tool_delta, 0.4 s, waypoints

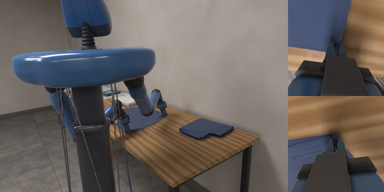R 153 609 1716, 32 93 19, 51 0 -86, 13. L -152 610 1400, 27 95 17, 51 1 -86, 15. Base. Camera 628, -1 24 97, 100 5 0

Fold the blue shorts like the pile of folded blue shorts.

R498493505500499500494 L499492504499499500491 B500500500
